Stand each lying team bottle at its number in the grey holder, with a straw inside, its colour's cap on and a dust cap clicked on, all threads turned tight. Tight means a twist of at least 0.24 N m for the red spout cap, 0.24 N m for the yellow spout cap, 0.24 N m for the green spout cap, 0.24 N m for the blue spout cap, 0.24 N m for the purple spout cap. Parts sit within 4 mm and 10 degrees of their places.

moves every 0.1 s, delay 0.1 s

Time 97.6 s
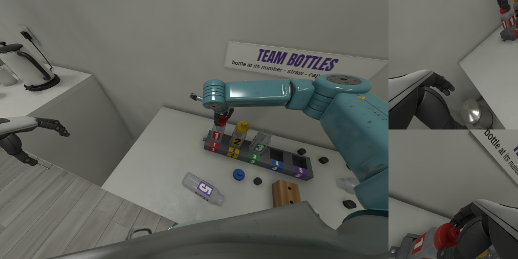C551 R528609348501600500583499555043t515515624i521574625m505572625e573547315 L390584298500600500474500403085t515503624i521403625m504403625e364541206

R499502497499544500500e467479507
R499502498499535500500e475485504
R499502499499520500500
hold
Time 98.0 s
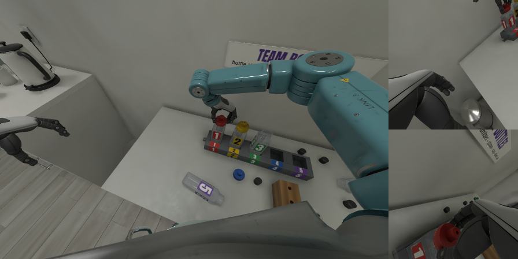C551 R528609348501600500600499500043t515515624i521574625m505572625e563541317 L390584298500600500474501403085t515503624i521403625m504403625e364542206

hold
R499501499499499500500t502522496i499487497m500492498e498496500
R499501499499498501500t501507499i500495499m500497499e499493500
R499501500499498501500t500499500i500501500m500501500e498493500
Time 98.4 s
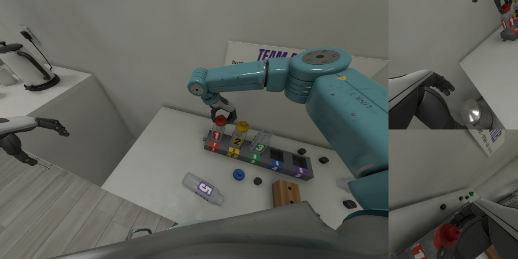C551 R528609348501600500600499499043t516515624i521574625m505572625e562539317 L390584298500600501474501403085t515503624i521403625m504403625e364541206

R499501501500497500500t500499500i500501500e497493500
R499500501500487500500t499499500i500502500m500502500
R499500501500475501500t500498500i500502500m500503500
R499500501500463501500t499495500i500506500m500508500
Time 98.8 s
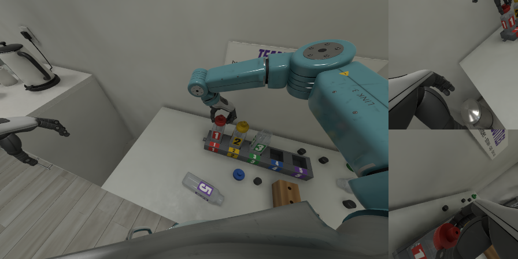C551 R527610348500600500599500513048t516512624i522576625m505574625e564536317 L390585298500600500474501403085t515503624i521403625m504403625e364542206

R499499500501454500500t500493500i500511500m500512500
R500500499501450500500t500495500i500508500m500509500
R500500500500450500500t500499500
R499500500500450500500e538491488
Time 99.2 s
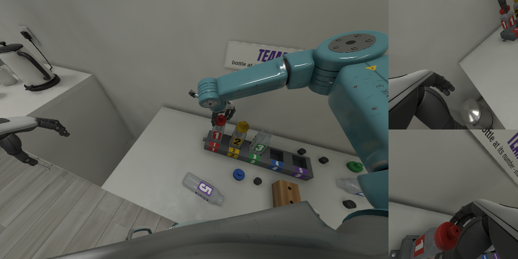C551 R527610348500600500569500573064t516506625i522586625m505585625e577532314 L390585298500600501474501403085t515503624i521403625m504403625e364542206

R499499500500450500500
R500499499500450500500e540493482
R500500499500451500500
R500500499500451501500e537505479
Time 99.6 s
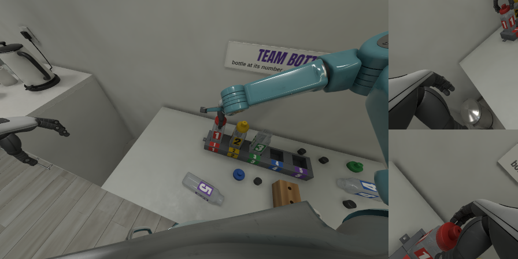C551 R527609348500600500510500600064t515507625i522586625m505586625e589530309 L390584298500600501474501403085t515503624i521403625m504403625e364542206

R501500500500451501500e532507480
R501500501500456500500e523507485
R501499501500462500500
R500500501500469501500t500501500e505501496
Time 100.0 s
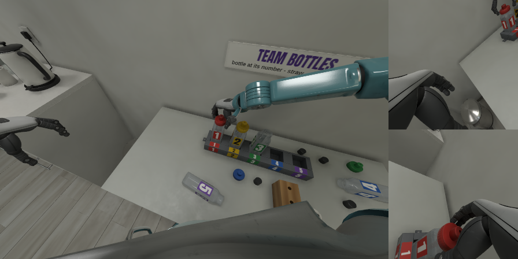C551 R526609347501600500443500582064t515507625i522586625m505586625e602531302 L390584298500600501474501403085t515503624i521403625m504403625e364542206

R500498502500475501500e503505498
R501501501500479500500e503511499
R501501501500480500500
R500501500500477500500
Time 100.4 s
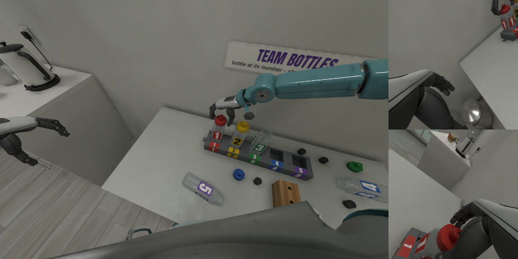C551 R527609348500600500414500550063t516508624i522586625m505586625e604534301 L390584298500600500474501403085t515503624i521403625m504403625e364542206

R500500500501473500500
R501500499501466499500
R500500499500461500500
R499500500500461501500e479512514
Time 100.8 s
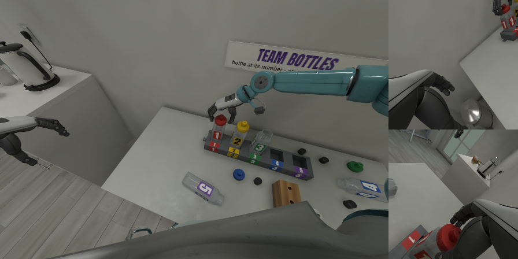C551 R527609348501600500400501509063t516508624i522586625m505586625e600541303 L390584298500600501474501403085t515503624i521403625m504403625e364542206

R499500500500466500500
R500499499501480500500
hold
R501500500500499500500
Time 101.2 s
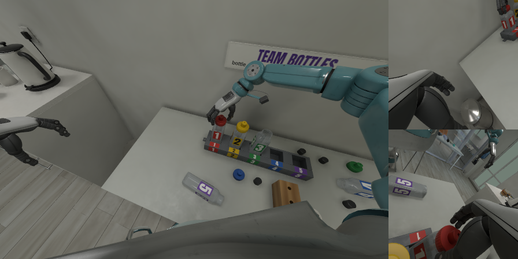C551 R527610347499600500405499470063t516508624i522586625m505586625e595544307 L390585298500600500474501403085t515503624i521403625m504403625e364542206

hold
hold
R500501502500501499500t500503500i500497500m500497500
R500501503500502499500t500505500i500495500m500495500
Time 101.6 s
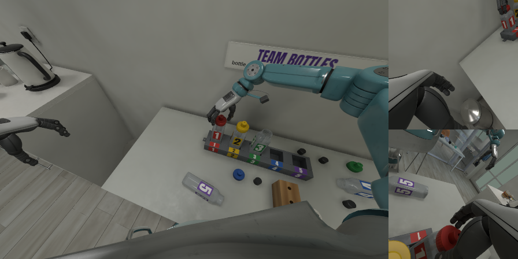C551 R527610348500600500405500469063t516508624i522586625m505586625e594544307 L390585298500600500474501403085t515503624i521403625m504403625e364542206

hold
R500500501t499504500i500495500m500495500
Rt499504500i500495500m500495500
Rt500504500i500495500m500495500
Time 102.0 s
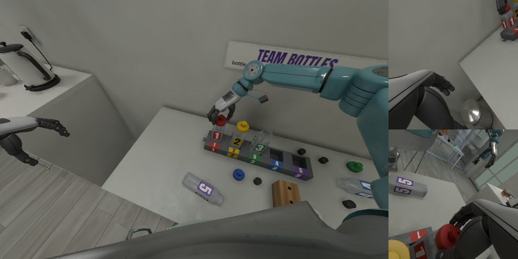C551 R527610348500600500404500471051t515513625i522580625m505580625e594544307 L390585298500600501474501403085t515503624i521403625m504403625e364542206

Rt500504500i500495500m499495500
R500500500500502500500t500499500i500495500m499500500
R500500500500514500500t500505499i499497499m500499499
R500501500500526500500t501516498i499492499m500496499
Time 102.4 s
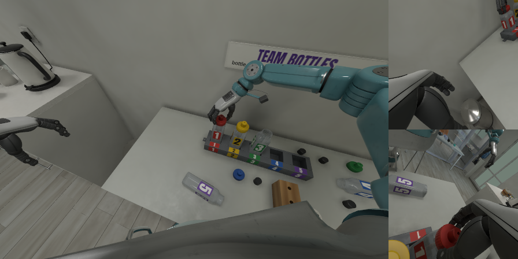C551 R527610348500600500403500474047t515514625i522575626m504576626e596543306 L390585298500600500474501403085t515503624i521403625m504403625e364542206

R501501500500535499500t502526495i499486497m500492498e520486487
R500501500500539499500t503527494i499484497m500491498
R499500500500537500500t503527494i499482496m501489498
R499500500500533501500
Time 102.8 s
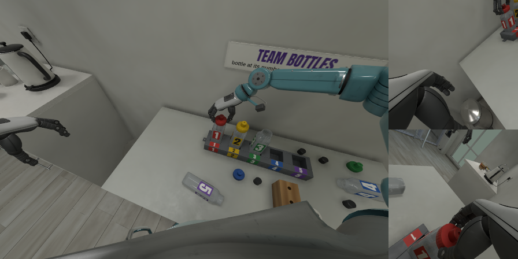C551 R527610349502600500403502526043t515517624i521576625m504576625e603537302 L390585298500600501474501403085t515503624i521403625m504403625e364542206

R500501500500529501500e504489496
R500501500500527500500
R500501500500529500500
R500501501500532500500
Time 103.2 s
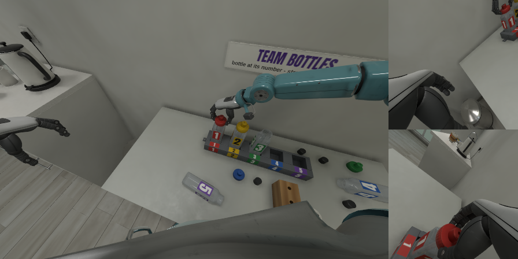C551 R527610348501600500423501563043t515517624i521575625m504576625e603534301 L390585298500600501474501403085t515503624i521403625m504403625e364542206

R501501502500540500500
R501501502500547500500
R500501502500551500500
R500501501500553500500e466507522
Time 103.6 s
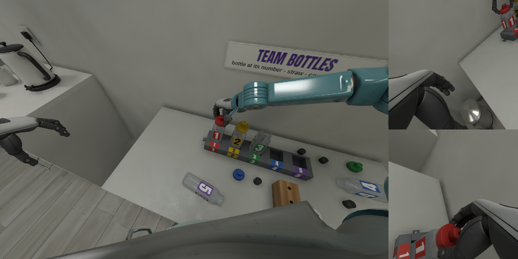C551 R527610349501600500473501596043t515517624i521575625m504576625e598539305 L390585298500600501474501403085t515503624i521403625m504403625e364542206

R500501501501554500500
R501501501500555500500e456506521
R501501501500555500500e454504518
R501501500500554499500
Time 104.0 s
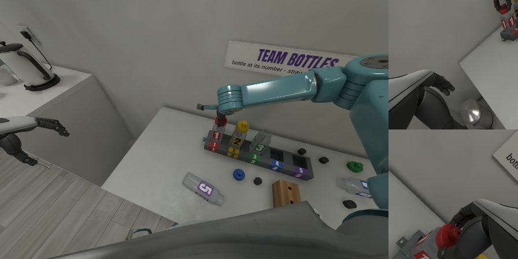C551 R527610349500600500550500586043t515517624i521575625m504575626e581541313 L390584298500600501474501403085t515503624i521403625m504403625e364541206

R500502500500554499500e458507511
R500502499500553499500e461494508
R501501499500547499500e464487506
R501501500500538500500e472486503
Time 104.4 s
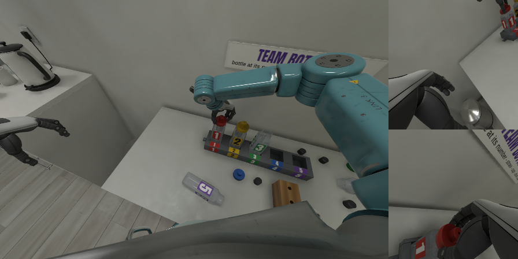C551 R527610349501600500597499526043t515517624i521575625m504575626e564540317 L390584298500600500474501403085t515503624i521403625m504403625e364542206

R500501500500523500500
hold
hold
R500501500500498500500t502522495i500486497m500492497
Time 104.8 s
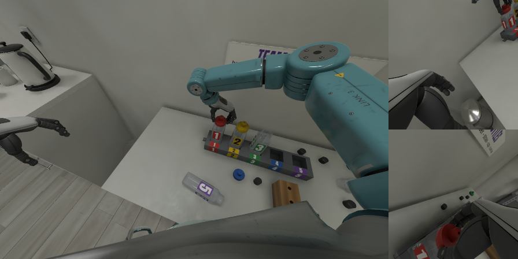C551 R527610349501600500600499497043t515517624i521575625m504575626e560538317 L390585298500600501474501403085t515503624i521403625m504403625e364542206

R500501500500497500500t501508499i500495499m500497499
Rt500499500i500501500m500501500
R500500501500496500500
R500500501500486500500t499499500i500502500m500502500e506492499
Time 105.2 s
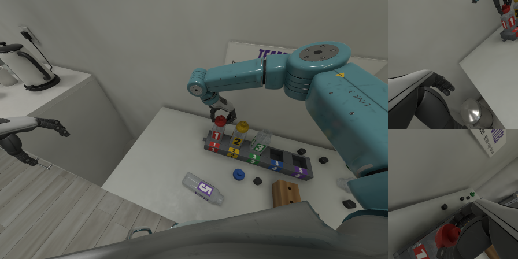C551 R527610349501600500600499499045t516515624i522576625m504576625e560538317 L390585298500600501474501403085t515503624i521403625m504403625e364542206

R500500500500474500500t499498500i500502500m500503500
R500500500500463500500t499496500i500505500m500506500
R500500500500454500500t500492500i500508500m500508500e524486496
R500500500500450500500t500494500
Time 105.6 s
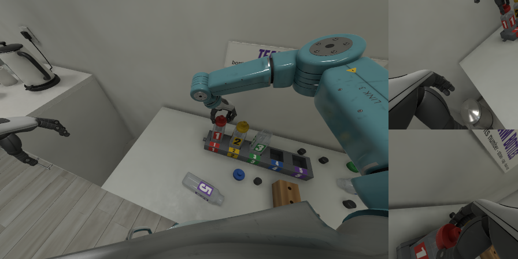C551 R527610349501600500591499542054t515512625i522580625m504581625e568533316 L390585298500600501474501403085t515503624i521403625m504403625e364542206

R499500500500450500500t500497500e535486491
R499500499500450500500
R499500499499450500500
R500500499499450501500e545503482
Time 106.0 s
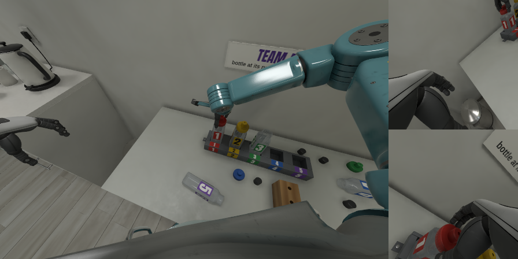C551 R527610349501600500537499593063t515507625i522585625m504586625e583529312 L390585298500600501474501403085t515503624i521403625m504403625e364542206

R500499500500450501500
R501499500500450500500e539509479
R500499500500451500500
R501500500500457501500e520501486
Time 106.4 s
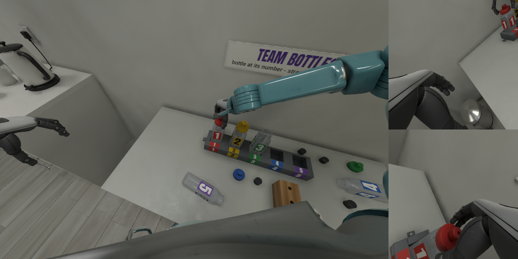C551 R527610348502600500463501593063t515507625i522585625m504586625e599531304 L390584298500600501474501403085t515503624i521403625m504403625e364542206

R501500501500464501500e513504491
R500500501500471500500e508508495
R500500501500476500500
R500500501500480500500
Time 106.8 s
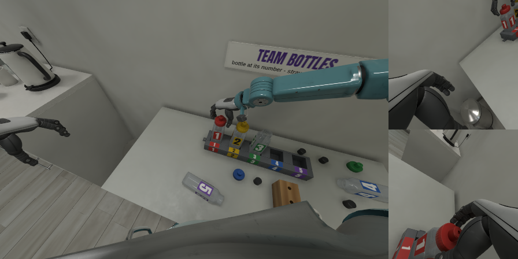C551 R527610348501600500423501564063t515507625i522585625m504586625e603533301 L390585298500600500474501403085t515503624i521403625m504403625e364541206

R500500501500481500500
R500500500500478500500
R501500500500474500500
R501501499500467499500
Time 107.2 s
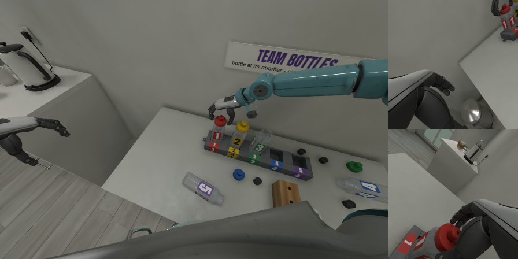C551 R527610349501600500407501537063t515507625i522585625m504586625e602536302 L390585298500600501474501403085t515503624i521403625m504403625e364542206

R500500499500462500500
R499500499500461501500
R500500500500465501500
R500500500500477500500
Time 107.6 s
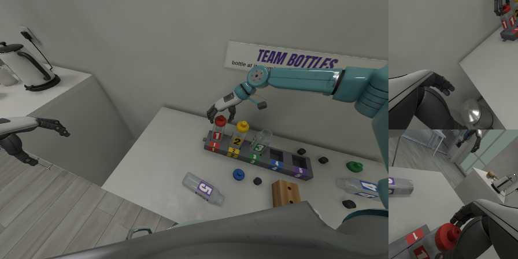C551 R527610348500600500400500490063t515507625i522585625m504586625e598543305 L390585298500600500474501403085t515503624i521403625m504403625e364542206

hold
hold
hold
hold
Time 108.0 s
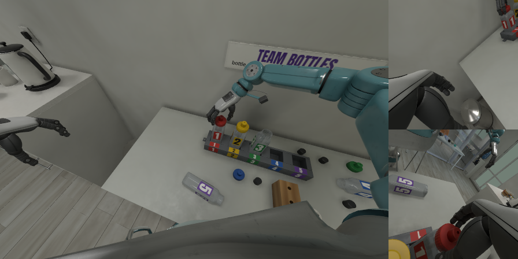C551 R527610348500600500404500471063t515507625i522585625m504586625e594545307 L390585298500600501474501403085t515503624i521403625m504403625e364542206

hold
Rt500505500i500495500m500495500
R501500499
Rt500505500i500495500m500495500
R500500500500501500500t500504500i500495500m500495500
Rt500504500i500495500m500495500
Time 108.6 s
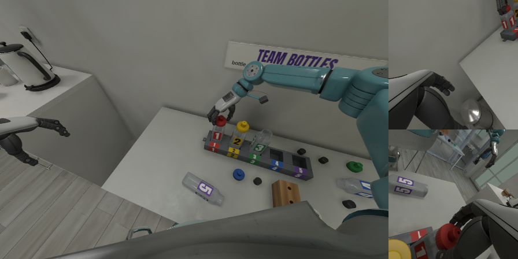C551 R527610348500600500404500471053t515512625i521580625m504581625e594544307 L390585298500600501474501403085t515503624i521403625m504403625e364542206

Rt500504500i500495500m500495500
Rt500499500i500495500m500495500
R500500500500502500500t500500499i499500500m500499500
R500500500500512500500t501511499i499495499m500498499e509494495
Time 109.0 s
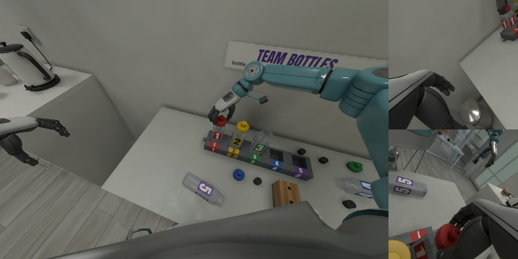C551 R527610348500600500404500472048t515513625i522576626m504575626e595544307 L390585298500600501474501403085t515503624i521403625m504403625e364542206

R500500500500524500500t501522496i499489498m500496498
R500500500500534500500t502528494i500484496m500492497
R500500500500538500500i500483497e517482488
R500500500500536501500t502526494i499482496m500489498
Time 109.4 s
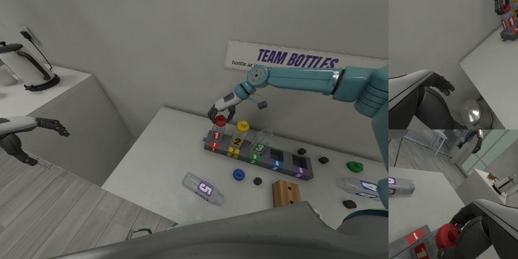C551 R527610348501600500401501510044t515517624i521575625m504576625e602539303 L390584298500600501474501403085t515503624i521403625m504403625e364542206

R500500500500532500500
R499500500500528500500e504488496
R499500500500526500500
R500500500500526500500
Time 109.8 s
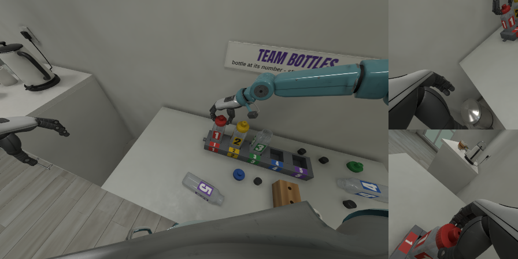C551 R527610348501600500415500553044t514516624i521575625m503575625e603533301 L390584298500600501474501403085t515503624i521403625m504403625e364542206

R501501500500529500500
R501501501500535500500
R500501501500540500500
R500501501500545501500
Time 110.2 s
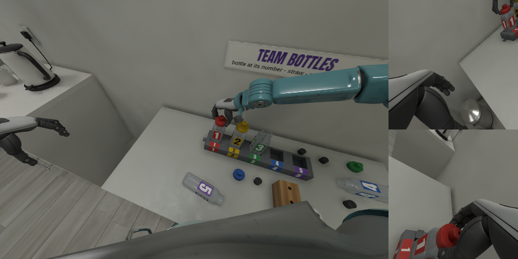C551 R527610348501600500442500581044t514516624i521575625m503575625e603535301 L390584298500600501474501403085t515503624i521403625m504403625e364542206

R500501502500549501500e474508518
R500501501500551500500
R500501501500551500500
R501501500499551500500e459505519
